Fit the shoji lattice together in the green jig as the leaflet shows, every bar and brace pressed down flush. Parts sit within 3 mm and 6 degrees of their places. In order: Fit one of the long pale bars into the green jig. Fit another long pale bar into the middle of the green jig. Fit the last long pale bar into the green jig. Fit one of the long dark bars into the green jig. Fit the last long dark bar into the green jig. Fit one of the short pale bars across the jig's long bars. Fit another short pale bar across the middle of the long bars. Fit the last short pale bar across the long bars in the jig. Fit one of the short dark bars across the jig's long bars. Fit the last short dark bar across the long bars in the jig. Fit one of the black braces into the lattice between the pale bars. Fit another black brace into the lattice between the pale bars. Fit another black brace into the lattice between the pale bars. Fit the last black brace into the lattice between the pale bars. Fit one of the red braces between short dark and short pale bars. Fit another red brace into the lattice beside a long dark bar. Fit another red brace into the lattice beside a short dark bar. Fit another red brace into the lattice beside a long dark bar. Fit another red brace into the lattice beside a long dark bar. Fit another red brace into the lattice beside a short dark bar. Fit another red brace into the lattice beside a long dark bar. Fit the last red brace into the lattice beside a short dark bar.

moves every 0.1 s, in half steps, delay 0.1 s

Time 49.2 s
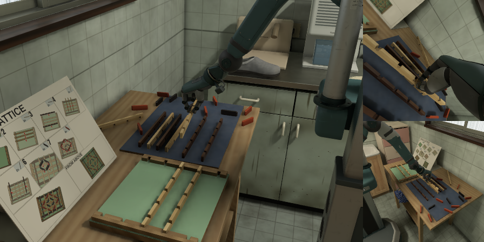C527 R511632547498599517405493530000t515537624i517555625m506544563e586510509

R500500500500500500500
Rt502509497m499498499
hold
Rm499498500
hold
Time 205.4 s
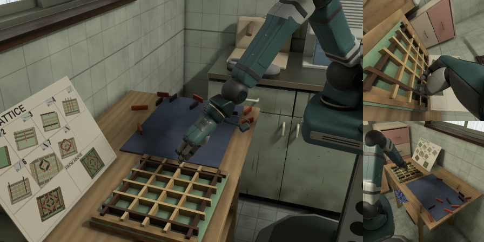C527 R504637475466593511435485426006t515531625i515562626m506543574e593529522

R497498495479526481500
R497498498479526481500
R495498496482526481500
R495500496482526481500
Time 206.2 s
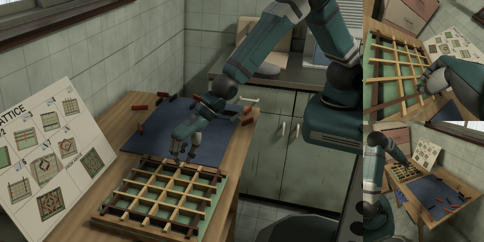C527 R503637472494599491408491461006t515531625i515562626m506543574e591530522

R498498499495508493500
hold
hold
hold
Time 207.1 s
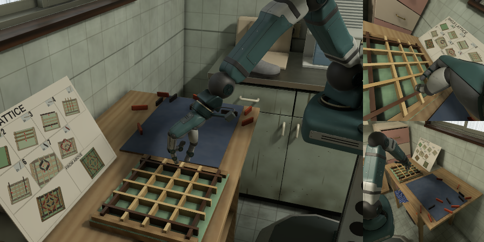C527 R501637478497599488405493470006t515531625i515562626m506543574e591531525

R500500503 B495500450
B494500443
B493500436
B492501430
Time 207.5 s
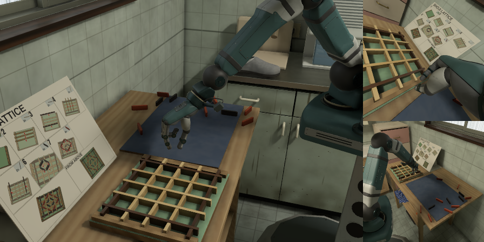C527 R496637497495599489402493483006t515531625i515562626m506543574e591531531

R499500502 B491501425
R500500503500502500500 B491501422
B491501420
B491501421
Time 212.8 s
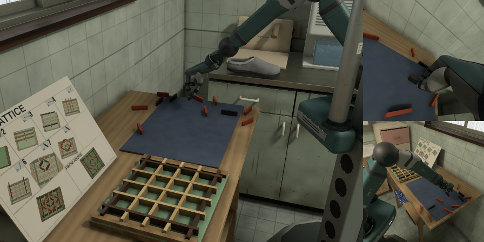C527 R511636591489599494412493546000t515538624i516556626m506544568e608530561

R458500401498482499500
R458500401499482502500
R460500399499482502500m500500497
R460500399497484500500
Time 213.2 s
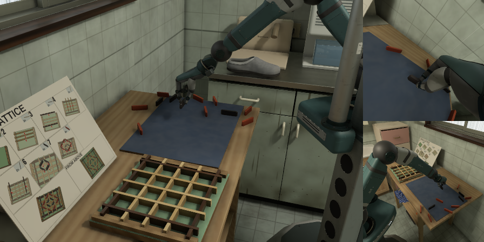C527 R503636573490599492407493535000t515538625i516556626m506544566e605531556

R460500399497484500500
R462498399499484502500m500501499
R466500397499484502500
R475500396497484500500
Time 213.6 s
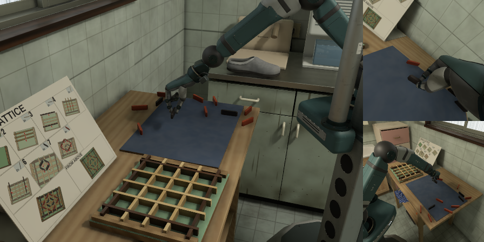C527 R494636552491599490403493524000t515538625i516556626m506545563e600534549

R483500395497484500500
R490498393499484502500
R496498392499484502500
R501500392497484500500
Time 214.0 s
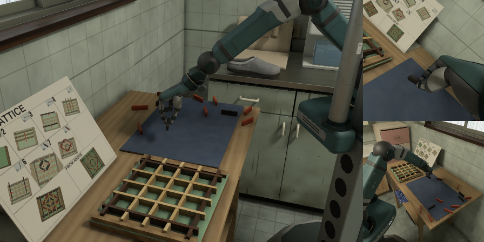C527 R491636527492599487401493510000t515538625i516556626m506545563e597537539

R503500393498484499500
R503500393500484500500
R503500393499484502500
R504498391497484500500
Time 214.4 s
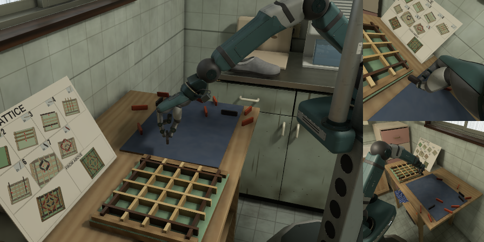C527 R491636507494599486400494499000t515538625i516556626m506545563e596538533

R504500391497484500500
R503500396497484500500
R502500400497486500500
R503498416498488499500
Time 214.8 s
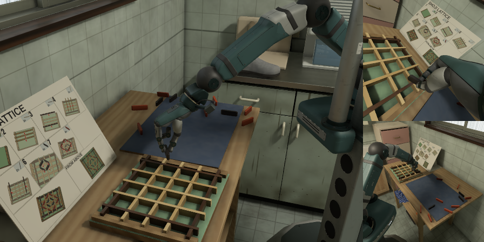C527 R491636485496599484401494488000t515538625i516556626m506545563e595542524

R503498438500492500500
R503498464499496502500
R501500486
R501500496
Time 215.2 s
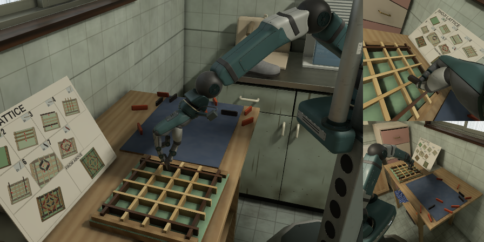C527 R491636474497599484402494483000t515538625i516556626m506545563e594545519

R501500498500500500500
hold
Rt503511496m499498499
hold
hold
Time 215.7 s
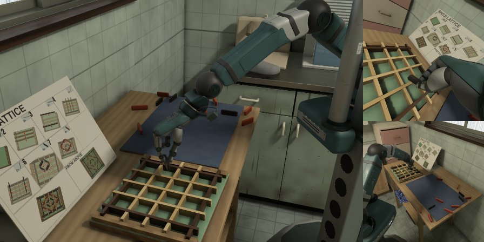C527 R492636474497599483402494483000t515538625i516556626m506545563e594545519

Rt502511497m500498500
hold
Rt501511497
hold
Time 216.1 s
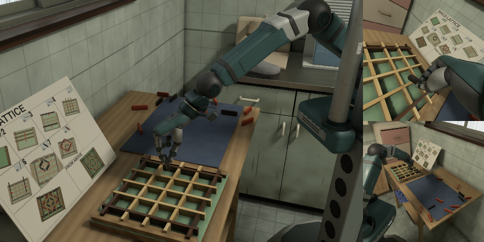C527 R492636474497599483402494483000t516538625i516556626m506542563e594545519

hold
hold
hold
B503500505
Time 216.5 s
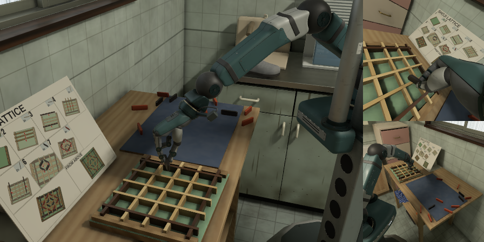C527 R492636474497599483402494483000t515538625i516556626m506542563e594545519

B512500518
R500500500 B524501536
R500500500 B533501551
B536502555
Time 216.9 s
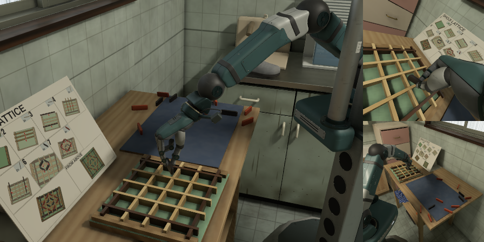C527 R495636466498599483404494473000t515538625i516556626m506542563e593545521

B533502550
B524501537
B512500517
hold
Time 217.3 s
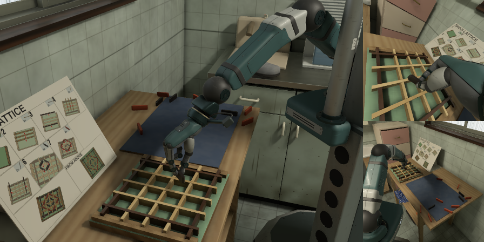C527 R500636459500599483407494463000t515538625i516556626m506542563e591545524

R502498501
hold
hold
hold
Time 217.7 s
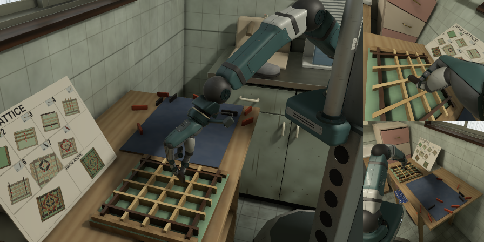C527 R500636459500599483407494463000t515538625i516556626m506542563e591545524

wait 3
R500506500501500498500
R498514499
R498520499501500498500
R498522499
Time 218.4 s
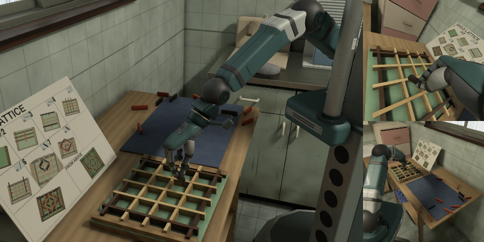C527 R500639459501599484407495463000t515538625i516556626m506542563e590547523

R500516500
R500510500
R502504501
hold
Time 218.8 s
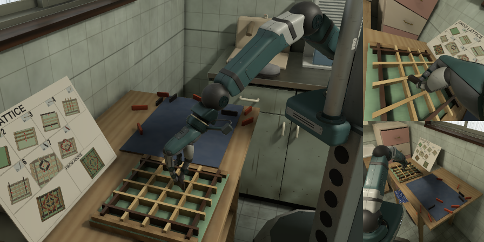C527 R500641458501599484407495463000t515538625i516556626m506542563e590548523

hold
hold
R501500498
hold
R500500500
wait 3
R500500500501498498500
R500502500
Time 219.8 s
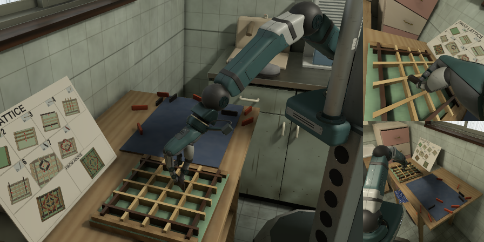C527 R500641458501599484407495463000t515538625i516556626m506542563e589548523

R500504500501500498500
R500504500
R502504501
R500504503
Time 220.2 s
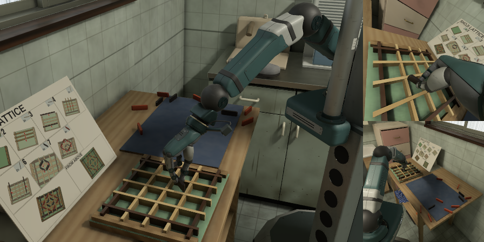C527 R500642458502599485407497462000t515538625i516556626m506542563e589549522

R499502502
hold
hold
hold
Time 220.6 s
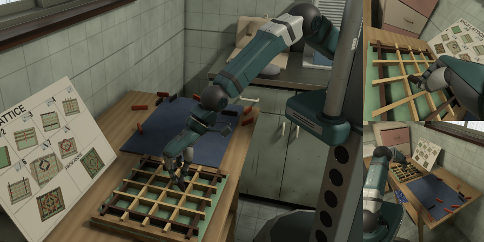C527 R500643459502599485407496462000t515538625i516556626m506542563e589549522

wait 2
R501504498
R501508498
R502516501
R502520501
R501518498
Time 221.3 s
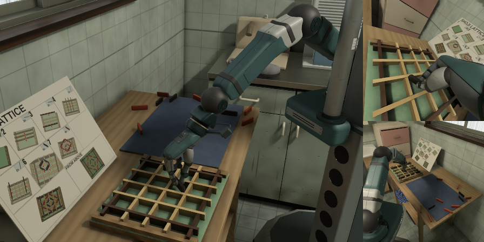C527 R500645459502599485407496462000t515538625i516556626m506542563e589550522

R501512498
hold
hold
R500500500
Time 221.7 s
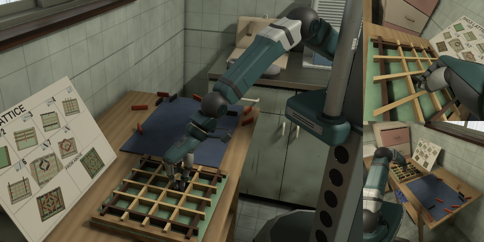C527 R500647458502599485407496462000t515538625i516556626m506542563e588551522

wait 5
Rt501506498i501494498m500499501
Rt501500500i500499500m500500501
Rt500498500i500502500m500501500
Rt500496500i500504500m500501499
Rt500492499i499507499m500500502
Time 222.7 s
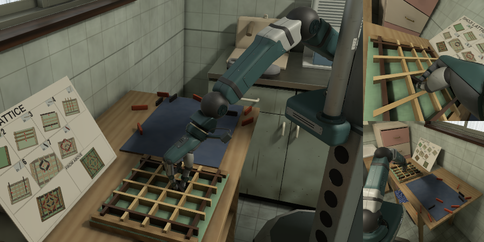C527 R500647458502599485407496462000t515536625i516558626m506542563e588551522

Rm500500507
Rt500496500i499503500m501501506
Rt500499500m501500504
Rt500501500m500502505
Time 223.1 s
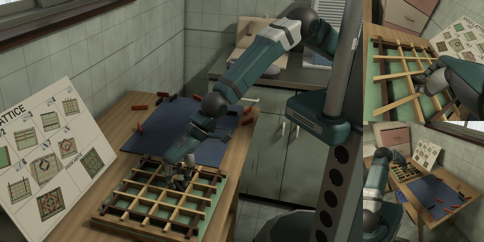C527 R500647458502599485407497462008t515530624i515564626m506542569e588551522

Ri500499500
R500494500m500501504
R500486500
R500470503
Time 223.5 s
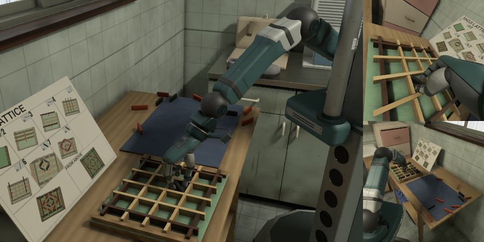C527 R500647458502599485407497462008t515531624i515563626m506543573e588551522

R498452506
R489452527497508500500
R476470560493518499500
R468488586490526500500
